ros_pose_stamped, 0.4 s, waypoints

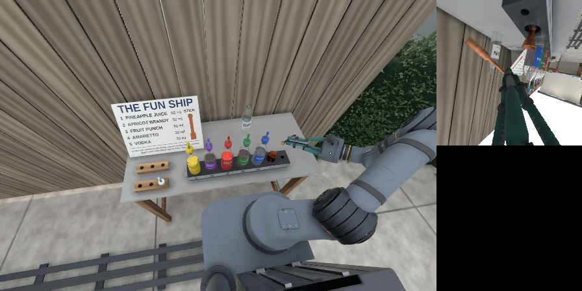R 396 -240 191, 62 69 -37, -61 13 -78, 14. Camera 9 158 840, 54 -8 -84, -15 -99 0
pose: {position: {x: 0.3962, y: -0.2403, z: 0.1906}, orientation: {x: -0.658, y: 0.502, z: -0.043, w: 0.559}}
gripper: {position: 0.0138}

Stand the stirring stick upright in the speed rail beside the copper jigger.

pose: {position: {x: 0.3867, y: -0.2474, z: 0.1925}, orientation: {x: -0.483, y: 0.603, z: 0.112, w: 0.625}}
gripper: {position: 0.0002}
